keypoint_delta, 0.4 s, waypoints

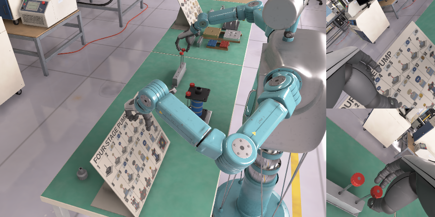R 128 823 1649, 0 100 0, -91 0 42, 32, tips 15 23 124, 24 71 125, 7 70 125. L -81 675 782, 9 99 11, 79 0 -61, 44, tips 15 -6 124, 15 -87 125, 6 -44 74. Base. Camera 1783, 0 62 79, 100 0 0

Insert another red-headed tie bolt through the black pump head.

R500500500492500504509500496t500504500i500496500m500495500 L500500500497500503504500497t500500500i500500500m500500500 B500500500
